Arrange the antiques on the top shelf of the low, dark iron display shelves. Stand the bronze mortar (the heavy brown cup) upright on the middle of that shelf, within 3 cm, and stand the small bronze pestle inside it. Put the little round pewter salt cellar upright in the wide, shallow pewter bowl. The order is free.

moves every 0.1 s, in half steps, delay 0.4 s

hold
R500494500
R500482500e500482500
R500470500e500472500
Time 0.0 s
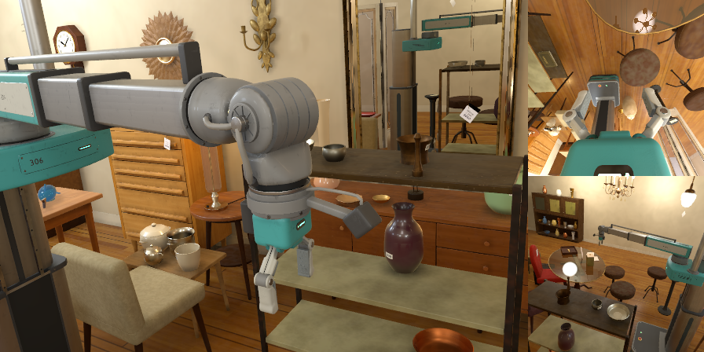C517 R503563368500600500448500415070e485514387

R500470500e500470500
R500482500e500482500
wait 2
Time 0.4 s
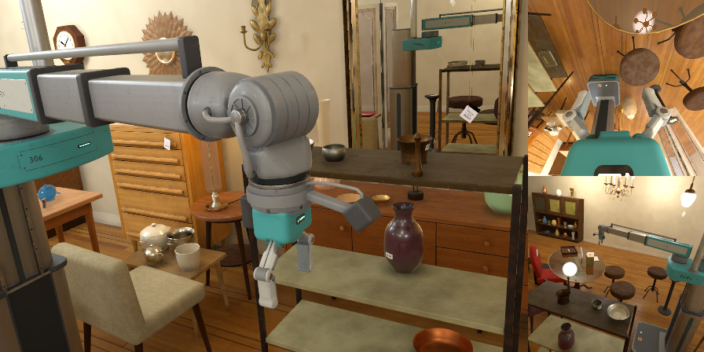C517 R503559368500600500448500415070e485511386

hold
hold
R507500516500498500480
R516500537502496499500
R527498560504492498500
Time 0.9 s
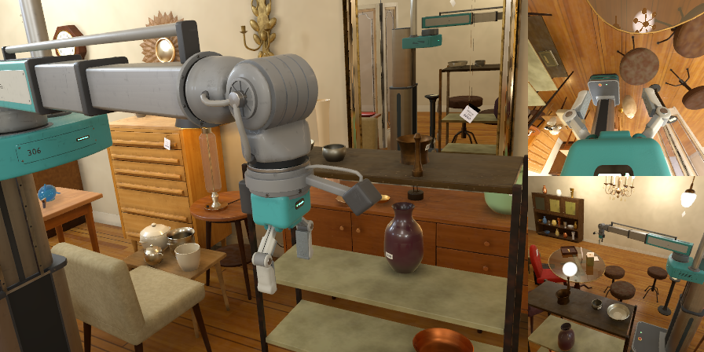C517 R503557368500600500448500415070e485508386

R536498576504490498500
R541498587504488498500
R545498596505488498500
R547500600505488498500
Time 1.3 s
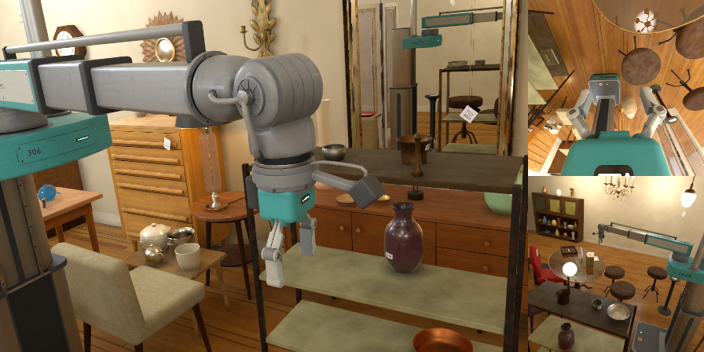C517 R505557374501600501449501414061e486508390

R547500600505486498500
R547498600507486497500
R547498600507488497500
R546498598505488498500
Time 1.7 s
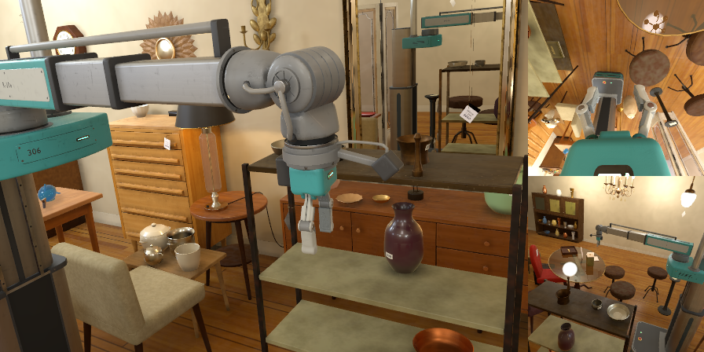C517 R515557393502600504457505410050e493508405

R549498599505486498500
R549498599505486498500
R546498598505488498500
R546498598506488499500
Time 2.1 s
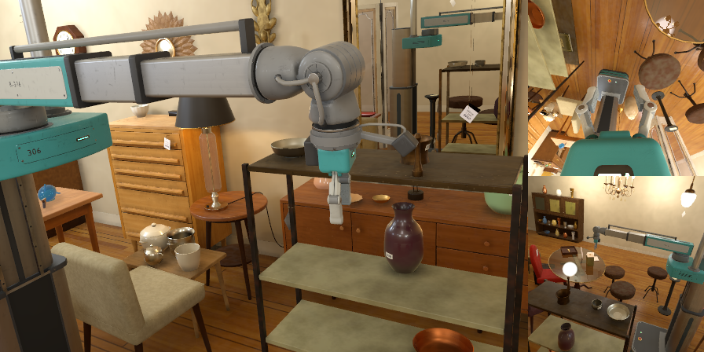C517 R526557418503600509468510406050e503508428

R547498600508486499500
R549498599508486499500
R546498598506488499500
R547498600505488498500
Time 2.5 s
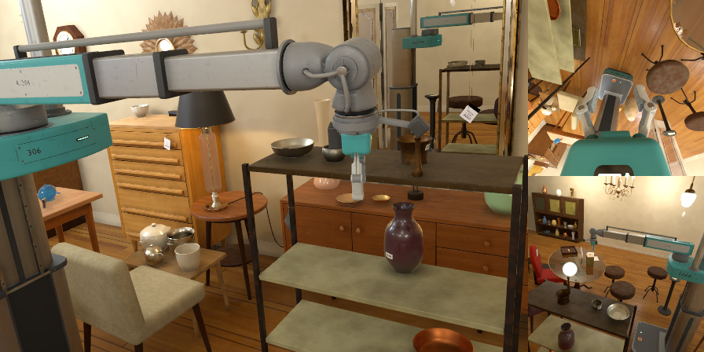C517 R535557437503599513476513404050e510508441

R547498600505486498500
R546498598506486499500
R548498597506486499500
R548498597506488499500
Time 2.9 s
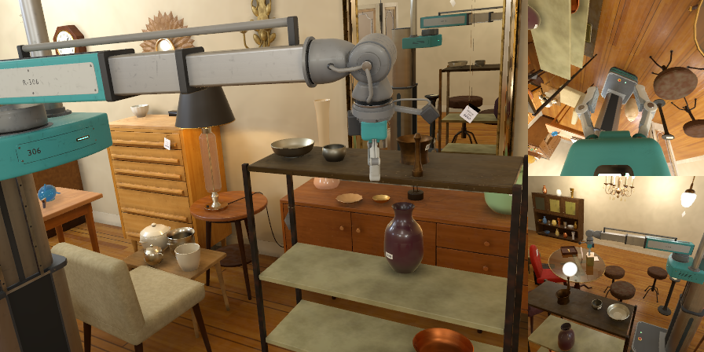C517 R546556459502598518486518403050e520508458

R547498600507488501500
R547496600507486501500
R547496600506486499500
R547496600506488499500
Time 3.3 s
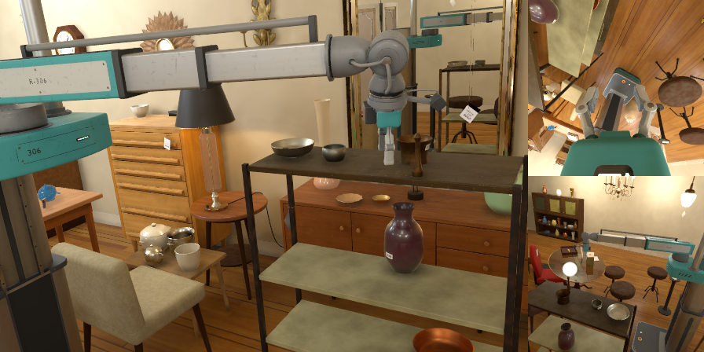C517 R556556481501598522497522402050e530508475

R547498600506488499500
R549498599506488499500
R548496597507486501500
R546494598507486501500
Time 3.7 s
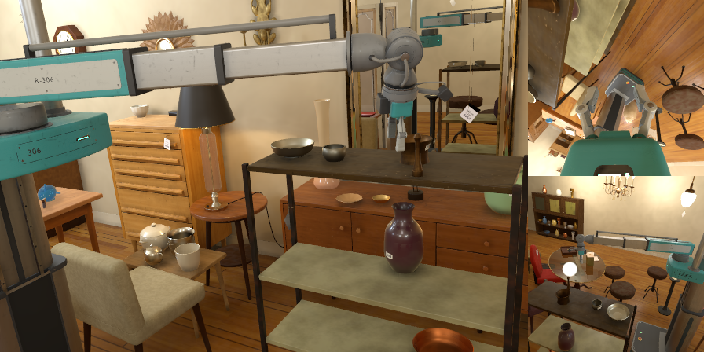C517 R567555503498597526506526404050e541508493

R546496598507488501500
R547496600507488501500
R547496600506486499500
R542496589504488500500
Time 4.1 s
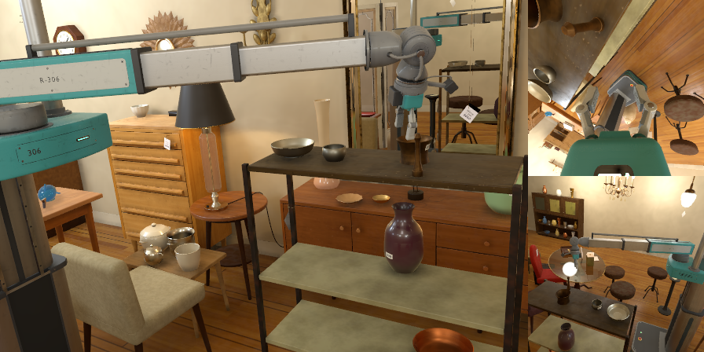C517 R577555525494595530516531406050e553508510

R537496578505490502500
R530496561504492500500
R521498543503494501500
R509498525
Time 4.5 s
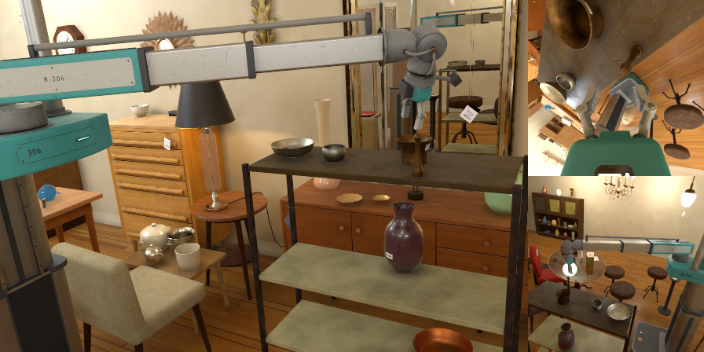C517 R587554547491594533525535410050e565508528

R501498508502500499500
hold
hold
R508500507
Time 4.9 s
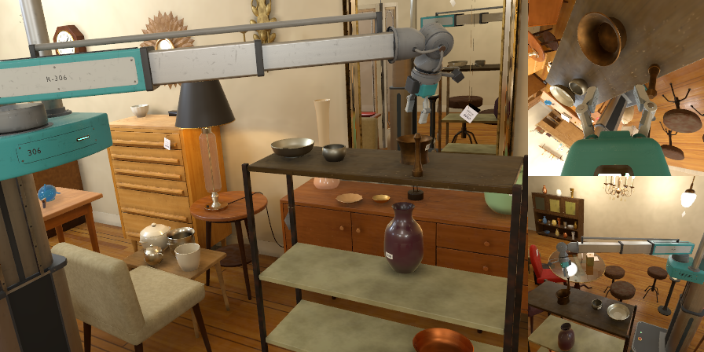C517 R593554559488593535529537412050e573508540

R517500519
R526500530
R532500536
R528500533
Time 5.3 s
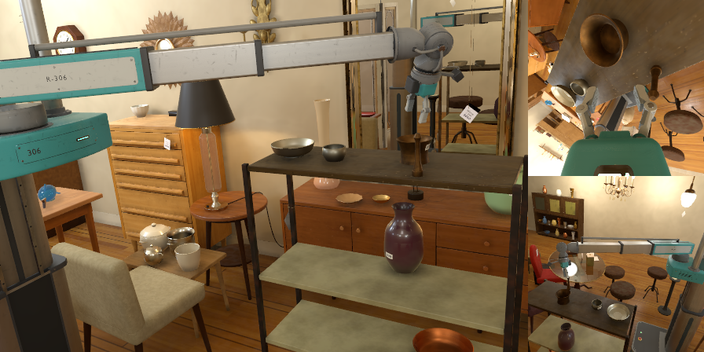C517 R593554560488593536529538412050e573508540

R518500525
R508500514
hold
hold
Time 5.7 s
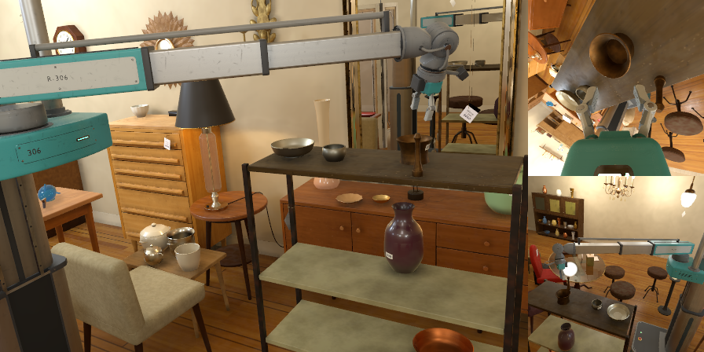C517 R599554566488593536529537412050e578508546

R499498498
hold
R499508498e500508500
R500522500e500522500
R500538500e501536502
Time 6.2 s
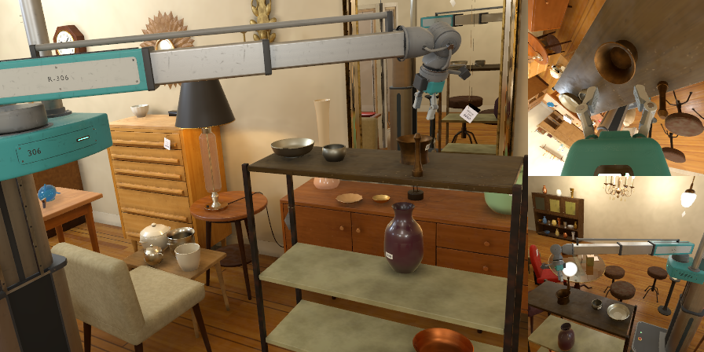C517 R601554569488593536529538412050e581509549

R500550500e499542503
R500558500e498544505
R500554500e500544504
R500554500e499544503
R499554498e500544500
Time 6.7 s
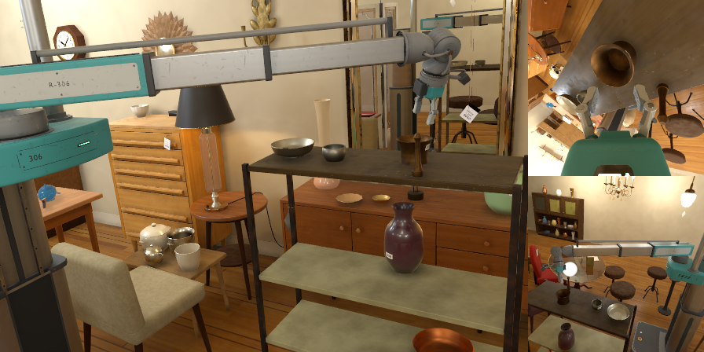C517 R601560569488593535529537412050e581516549

R500554500e500544500
R500548500e502544499
R500534500e501536497
hold
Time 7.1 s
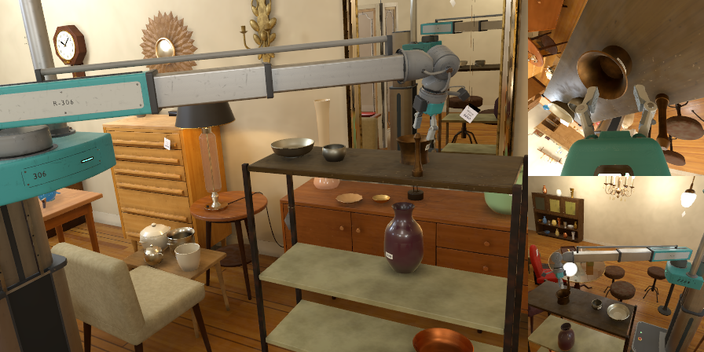C517 R601569569489593534529536412050e581523549

hold
R498498501500500500460
R498500501500500500460
R500500500500500500460
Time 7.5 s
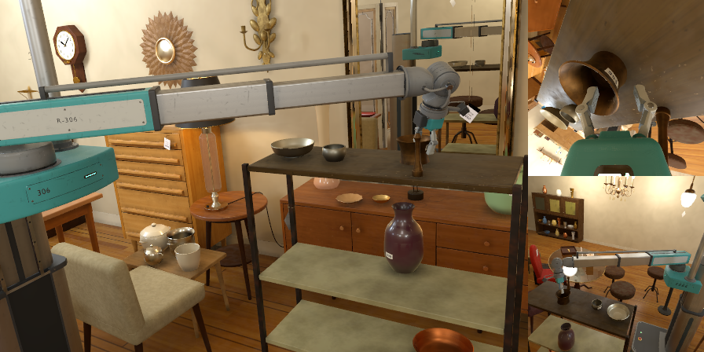C517 R601578569488593535529537412050e581533549

R500498500500500500460
R500498500500500500465
hold
hold
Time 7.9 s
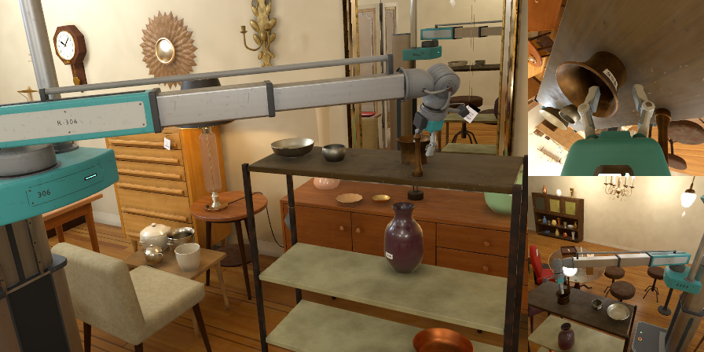C517 R601578569488593536529538412043e581533549

hold
hold
hold
hold
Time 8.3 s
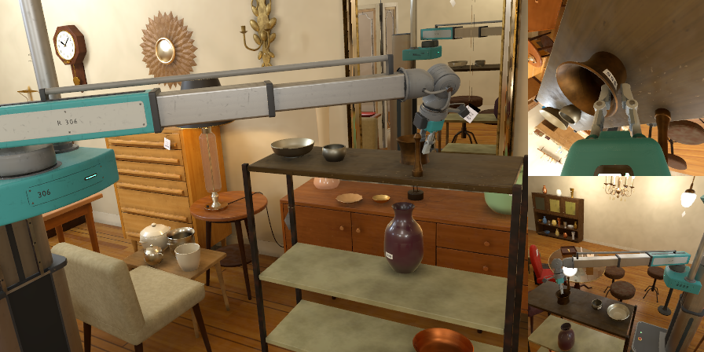C517 R601578569488593536529538412009e581533549

hold
hold
R500488500e500488500
R500476500e500476500
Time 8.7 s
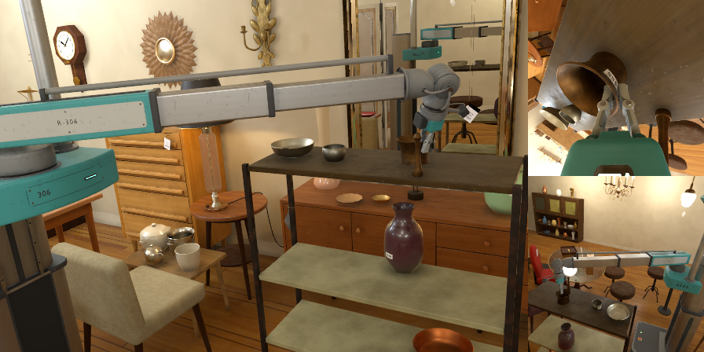C517 R601578569488593536529538412006e581533549

R498470501e500472500
R496476500e501480497
R497484499
hold
R499496498
hold
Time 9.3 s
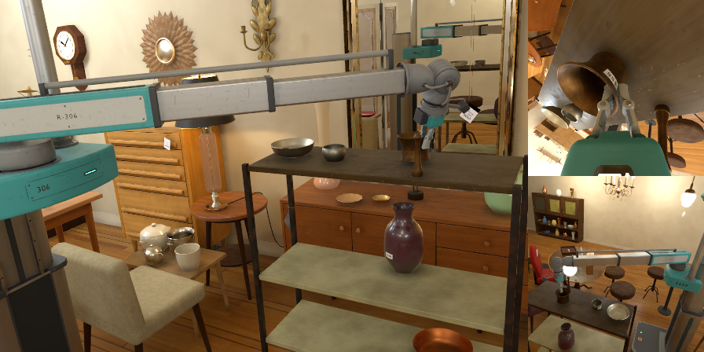C517 R601574569488593535529537412006e581528549

hold
R482496504
R463496510504500500500
R442496517
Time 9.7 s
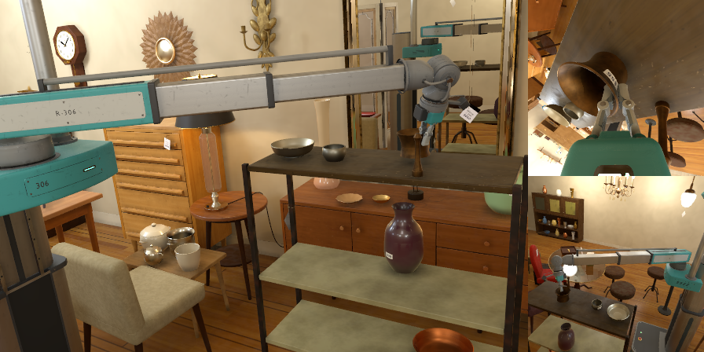C517 R601573569488593535529537412006e581528549

R431496522
R426496525
R426496525503498503500
R440496518
R459496512
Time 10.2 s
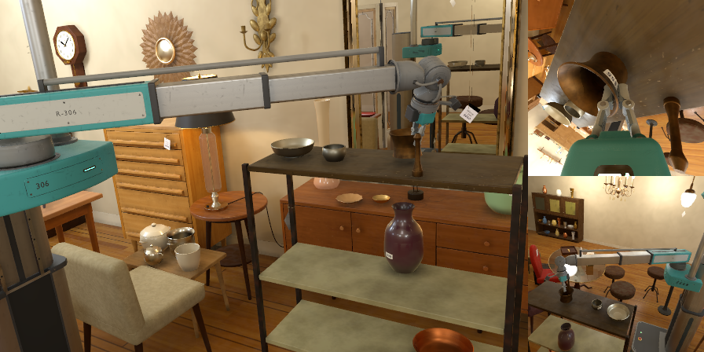C517 R594573571489593536529537412006e574528551

R478498505
hold
hold
hold
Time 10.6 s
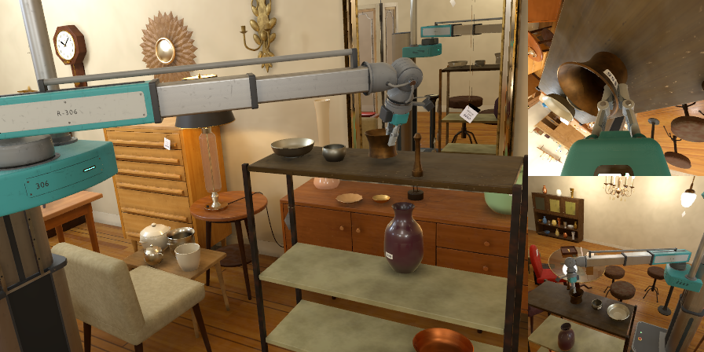C517 R579573576488593536530538412006e560528555

R499502498e500508496
R497512499e500520496
R497524499e499530498
R500526500e499532498
